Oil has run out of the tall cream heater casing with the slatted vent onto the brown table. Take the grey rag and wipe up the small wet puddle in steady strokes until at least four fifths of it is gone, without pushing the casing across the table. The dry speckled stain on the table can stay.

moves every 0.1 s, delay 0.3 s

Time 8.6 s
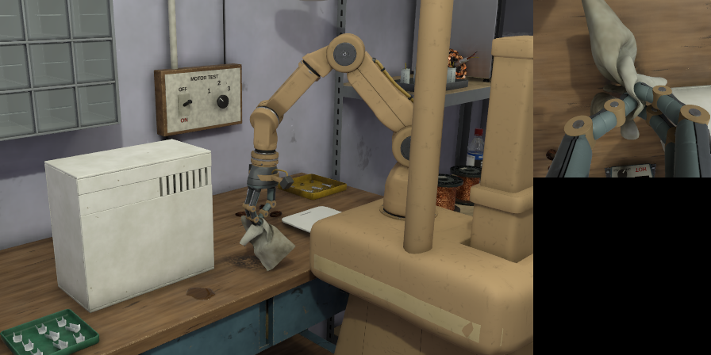C517 R496617557494600496425493434000t500506619i510515620m490512623e540526553

R492498484497500503500
R496499493
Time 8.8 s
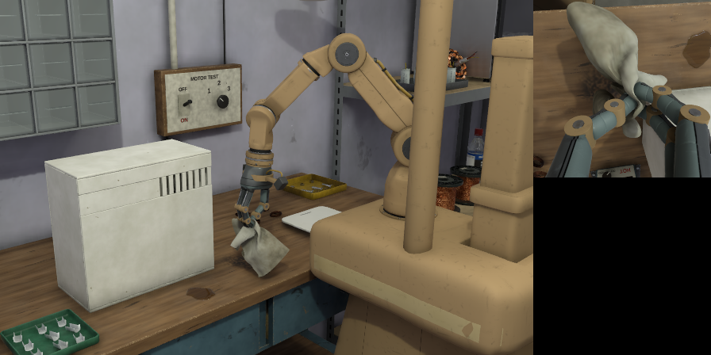C517 R492616549490599492425487435000t500506619i510515620m490512623e540526550

hold
R500500501
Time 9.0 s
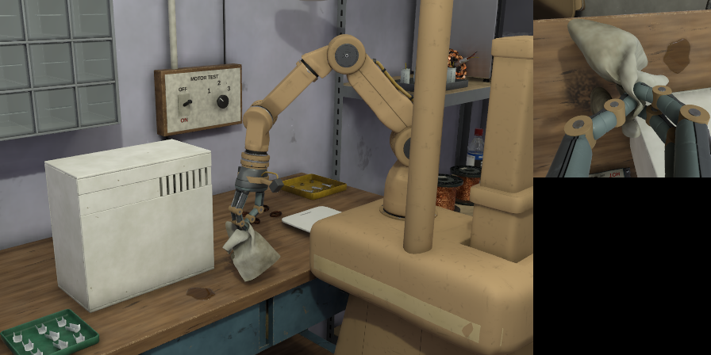C517 R490615544488599490426484435000t500506619i510515620m490512623e539527548

hold
hold
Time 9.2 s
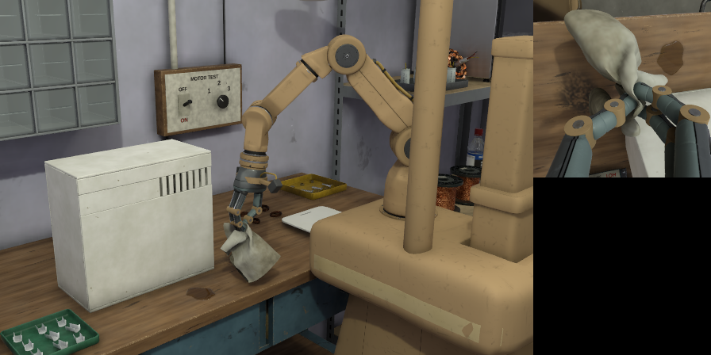C517 R488615542487599489426483435000t500506619i510515620m490512623e539527547

hold
hold
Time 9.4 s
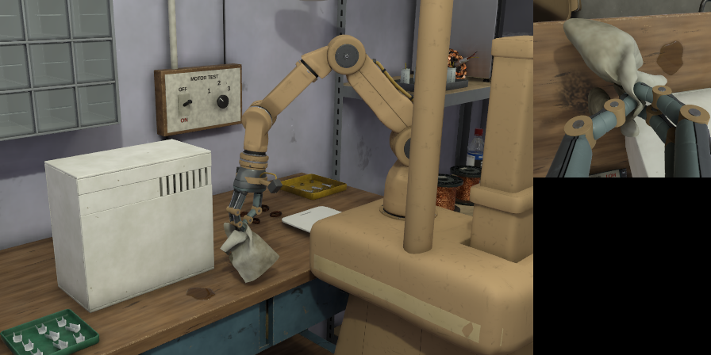C517 R488615542487598489426483435000t500506619i510515620m490512623e539527547

hold
hold
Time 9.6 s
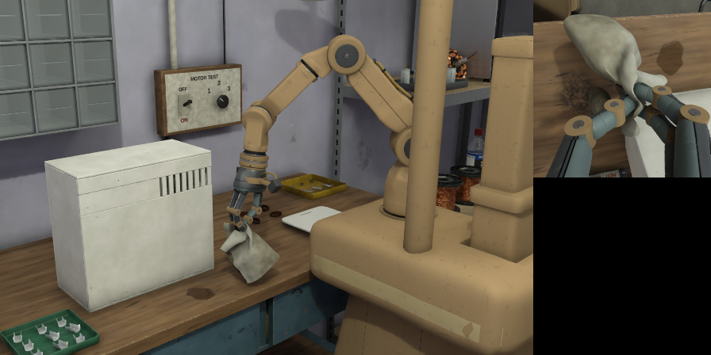C517 R488615542487598489426483435000t500506619i510515620m490512623e539527547

hold
hold
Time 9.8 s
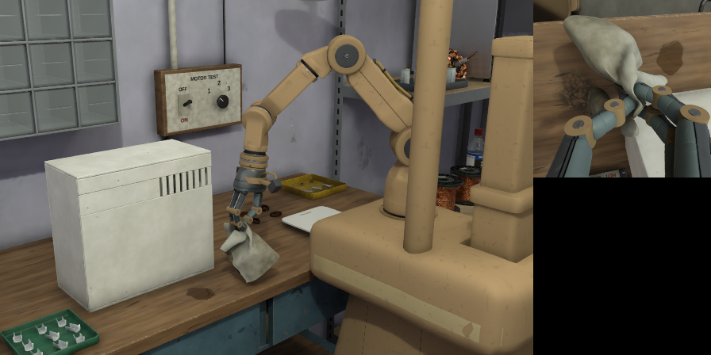C517 R488615542487598489426483435000t500506619i510515620m490512623e539527547

hold
hold
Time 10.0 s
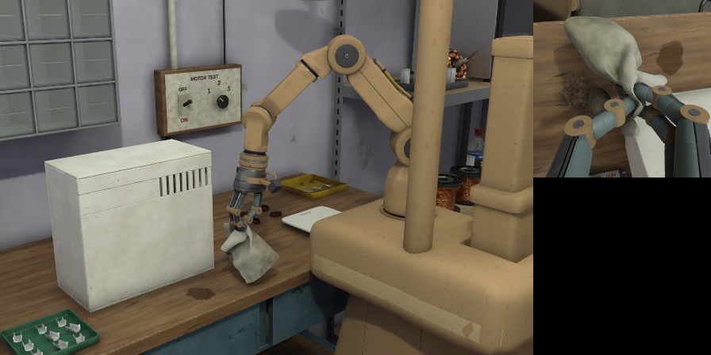C517 R488615542487598489426483435000t500506619i510515620m490512623e539527547

hold
hold
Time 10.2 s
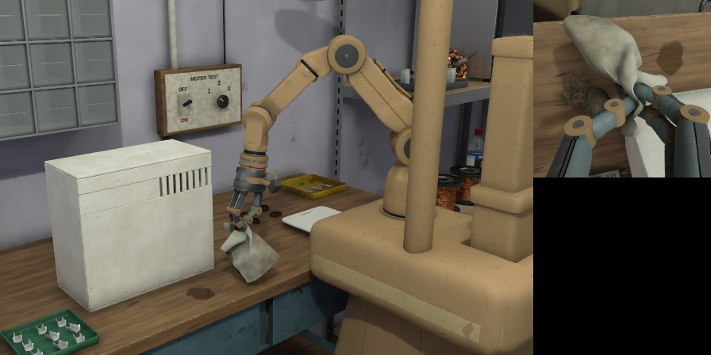C517 R488615542487598489426483435000t500506619i510515620m490512623e539527547

hold
hold
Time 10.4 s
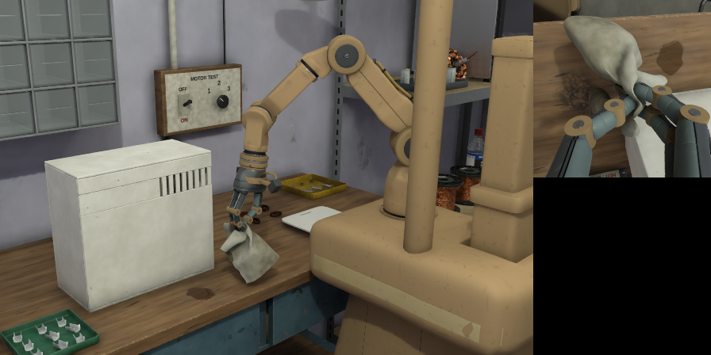C517 R488615542487598489426483435000t500506619i510515620m490512623e539527547

hold
R495506499499500503500
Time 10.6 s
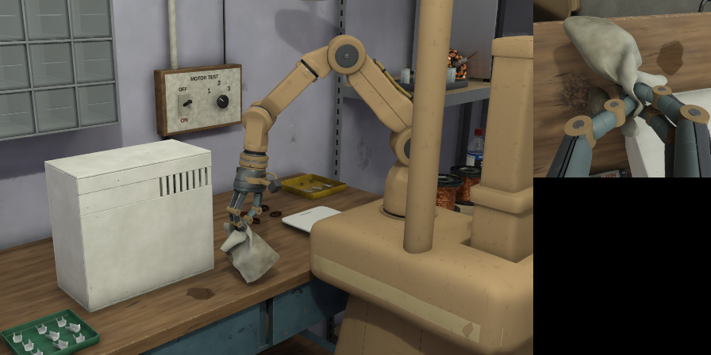C517 R488615542487598489426483435000t500506619i510515620m490512623e539527547

R487514497498500506500
R479523494496500509500
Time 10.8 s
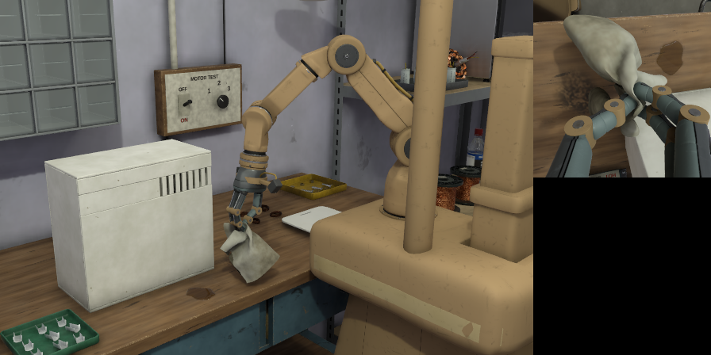C517 R488615542487598489426483435000t500506619i510515620m490512623e539527547

R473531492496501512500
R476535494497501510500
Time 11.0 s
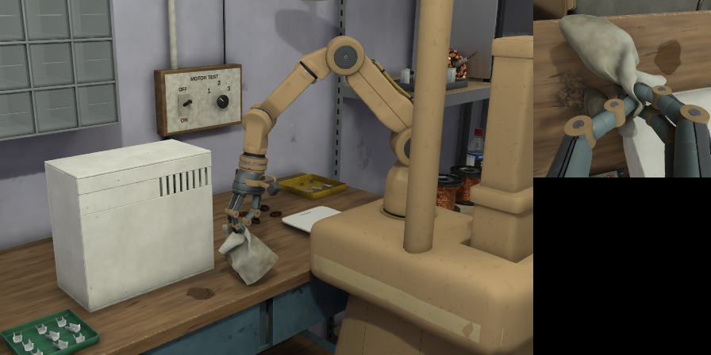C517 R487617542484598488426480435000t500506619i510515620m490512623e538527547

R482536497498500507500
R489537498499500504500
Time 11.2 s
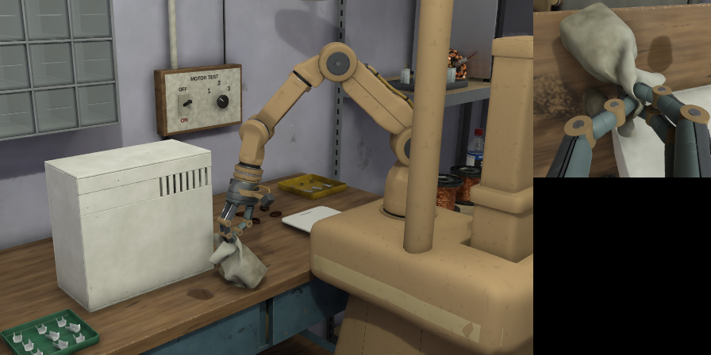C517 R481623540477596485428473436000t500506619i510515620m490512623e535530547

R493535498
R491525494
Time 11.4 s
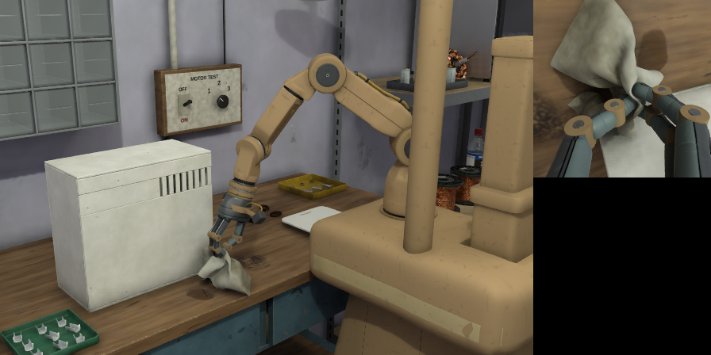C517 R476631539471594483430467437000t500506619i510515620m490512623e530536547

R487514490
R484506486
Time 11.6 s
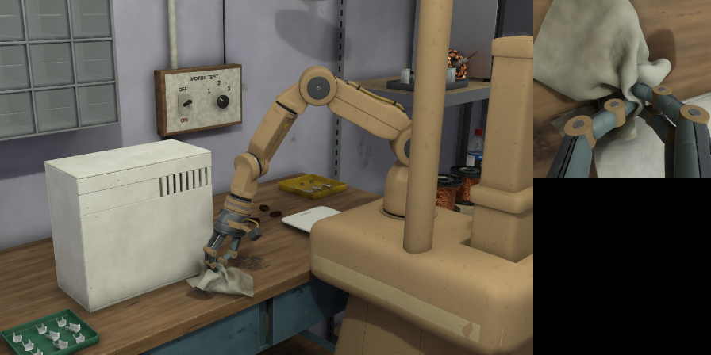C517 R474639538469594483430466437000t500506619i510515620m490512623e525542547

R482502484
R481502484
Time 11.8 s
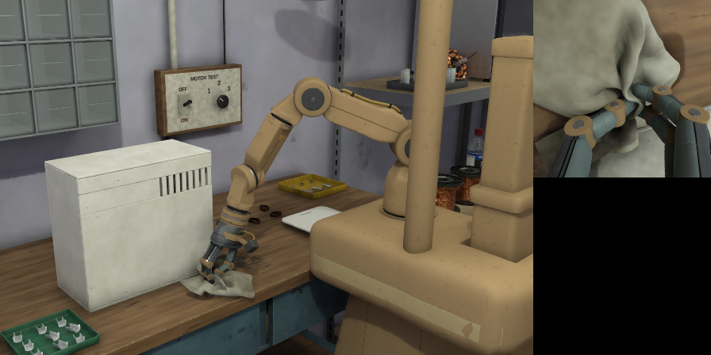C517 R472644536469594483430466437000t500506619i510515620m490512623e523547546

R481502484
R481502484
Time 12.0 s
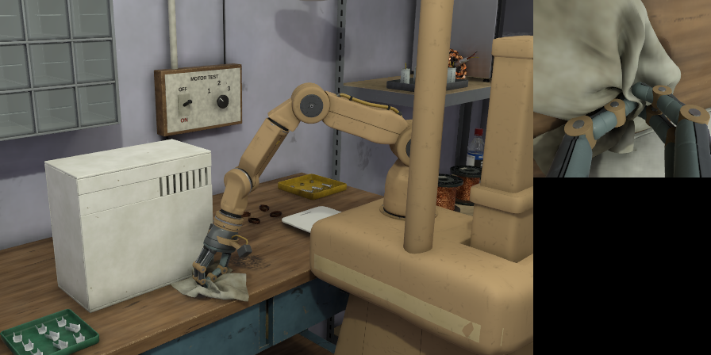C517 R468644533469593483430465437000t500506619i510515620m490512623e521550544

R481502484
R482502483
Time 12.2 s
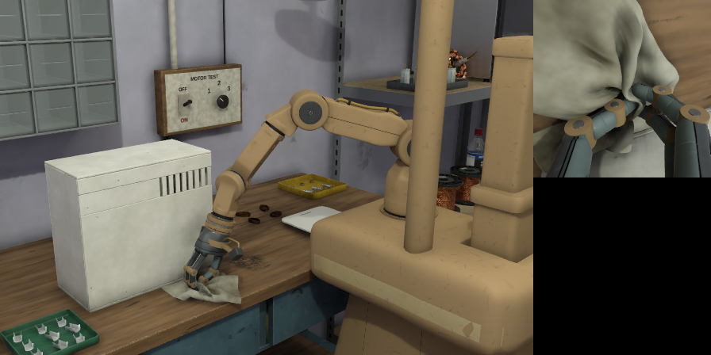C517 R465644530469593483430465437000t500506619i510515620m490512623e520553542

R486502483
R498502483
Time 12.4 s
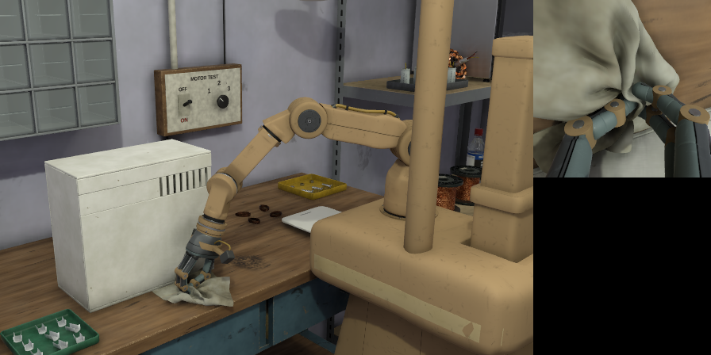C517 R460644526469593483430465437000t500506619i510515620m490512623e519557540

R510502485
R518502496
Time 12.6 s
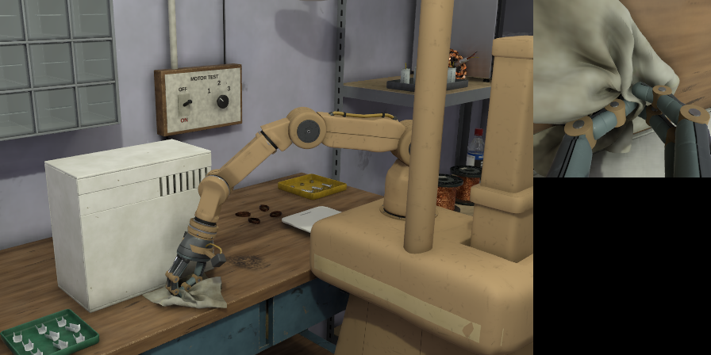C517 R457644523469593483430465437000t500506619i510515620m490512623e519562538

R521502508m500472486
R521501515
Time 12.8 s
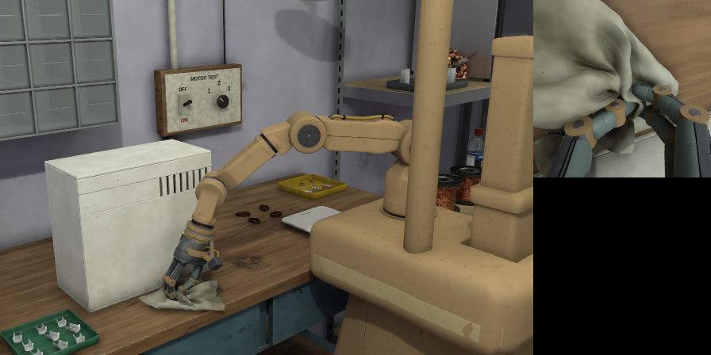C517 R456644518468593483431465437000t500506619i510515620m490512623e519563536

R521501518
R521501519
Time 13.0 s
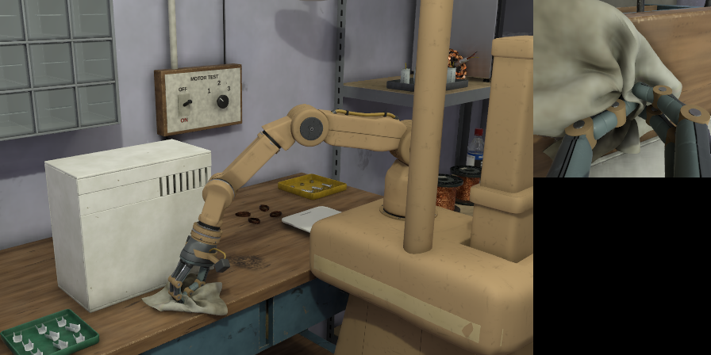C517 R459644517468593483431465437000t500506619i510515620m490512623e519560535

R521501519
R520501519
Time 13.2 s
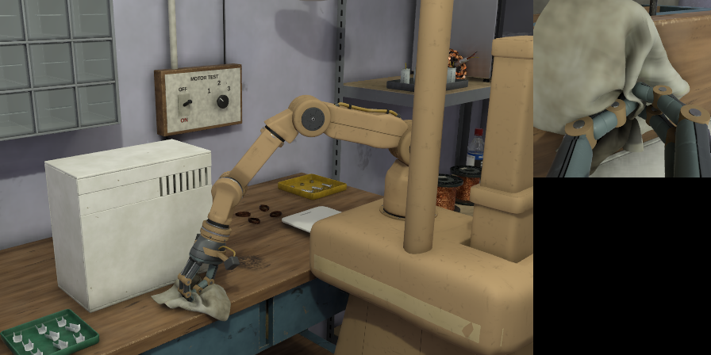C517 R464644521468593483431465437000t500506619i510515620m490512623e520555537

R520502519500500500500
R517502521
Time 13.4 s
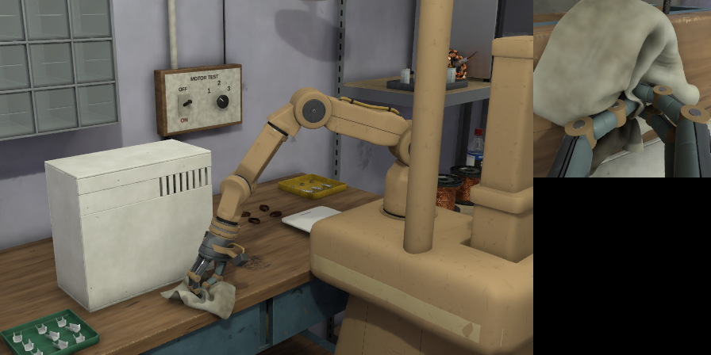C517 R467644524468593483431465437000t500506619i510515620m490512623e521552538

R512501521
R499501513
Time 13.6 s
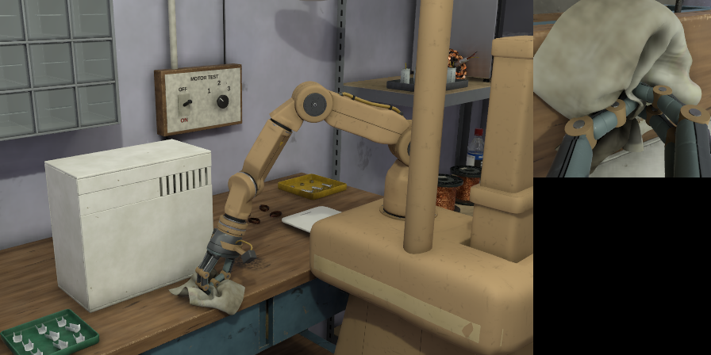C517 R472644528468593483431464437000t500506619i510515620m490512623e522549541

R487502504
R482501496
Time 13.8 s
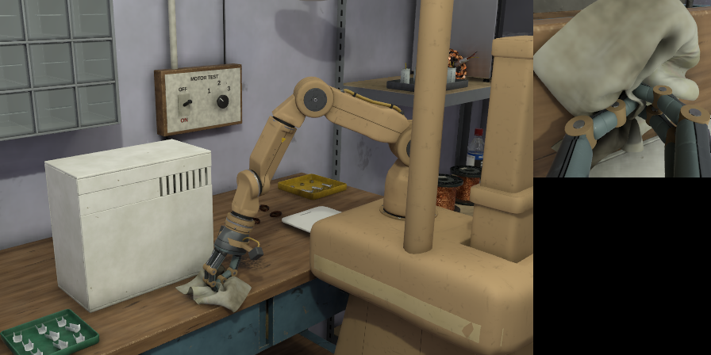C517 R474644531468593483431464437000t500506619i510515620m490512623e523547543

R482501489
R481502485
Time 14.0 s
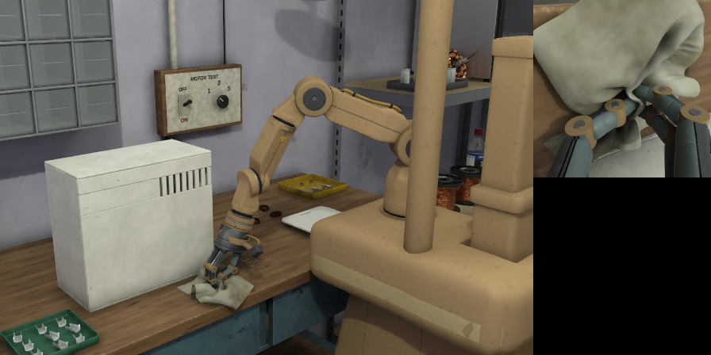C517 R474644534468593483431464437000t500506619i510515620m490512623e523547545

R481501484
R481501484
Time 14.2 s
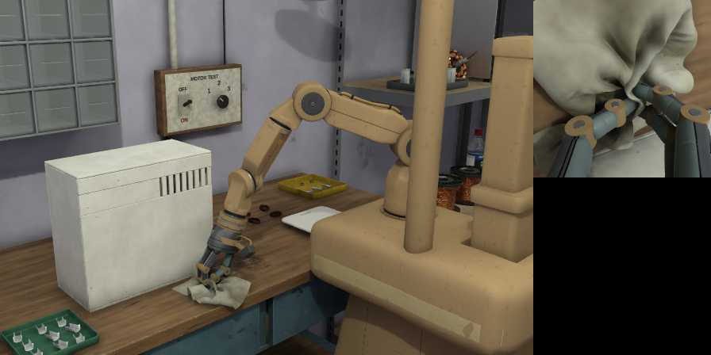C517 R470644533468593483431465437000t500506619i510515620m490512623e522549544

R481502484
R482502483
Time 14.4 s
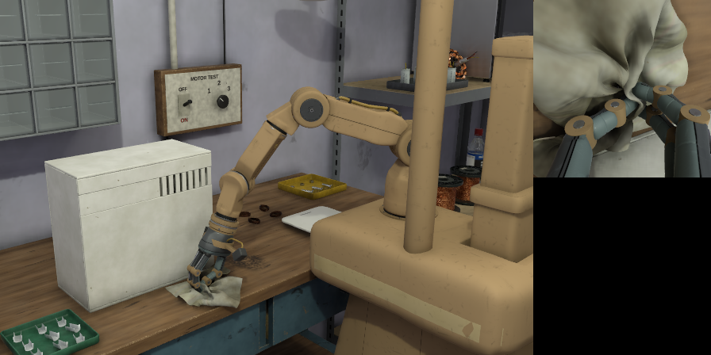C517 R465644529468593483431465437000t500506619i510515620m490512623e521552542

R484501483
R494501482
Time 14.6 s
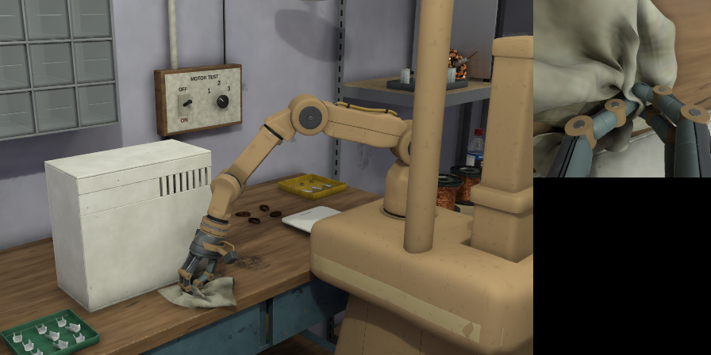C517 R461644525468593483431465437000t500506619i510515620m490512623e520555540

R505502483
R514501492
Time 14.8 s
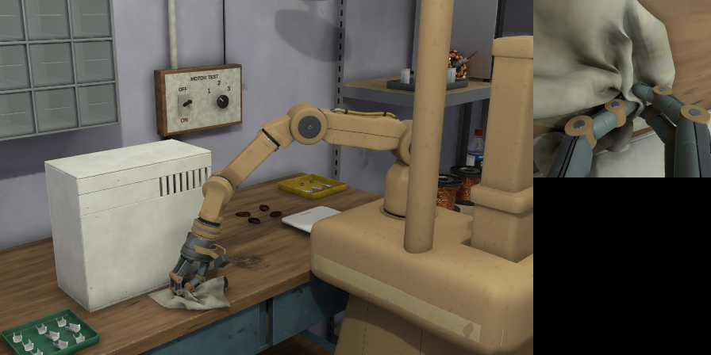C517 R457644522468593483431465437000t500506619i510515620m490512623e519560538

R520501504
R522502513
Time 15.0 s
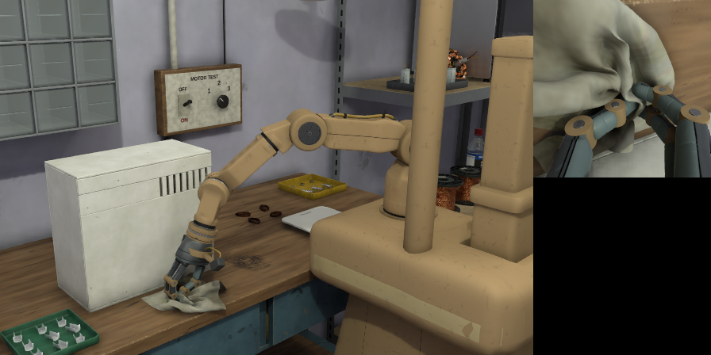C517 R457644518468593483431465437000t500506619i510515620m490512623e519562536

R521501517
R521501518
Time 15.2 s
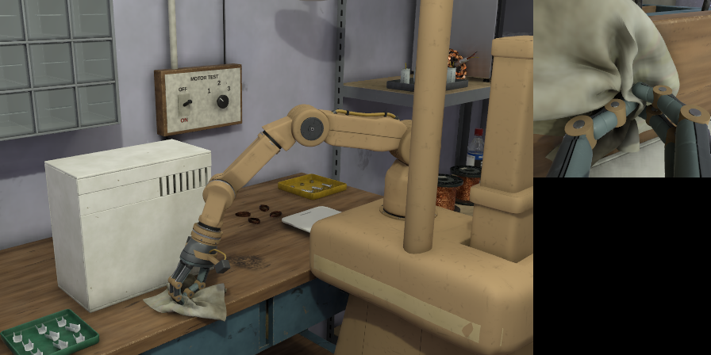C517 R460644516468593483431464437000t500506619i510515620m490512623e520560535

R521501519
R521501519
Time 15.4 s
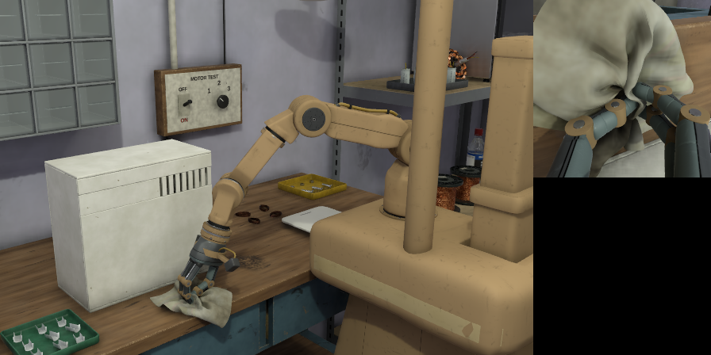C517 R463644518467593483431464437000t500506619i510515620m490512623e521555536

R521501519
R521499518
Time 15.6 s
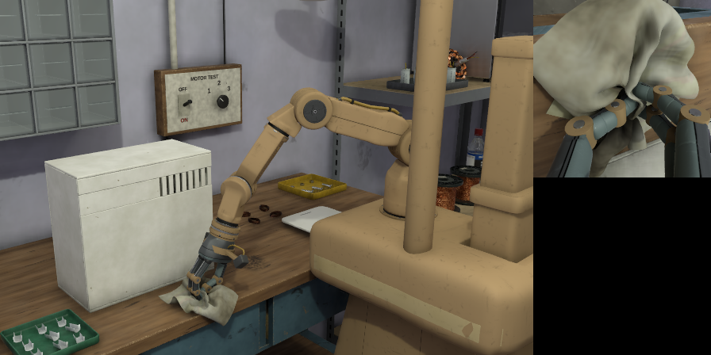C517 R468644523467593483431464437000t500506619i510515620m490512623e521552537

R519494518
R515479514
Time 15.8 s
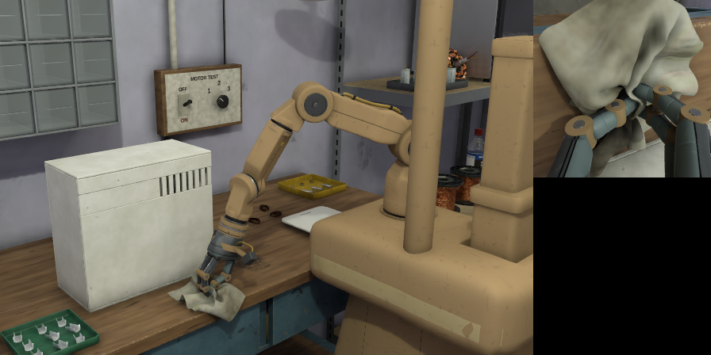C517 R472644526468593483431464437000t500506619i510515620m490512623e522549539

R511463509
R510454509500500499500
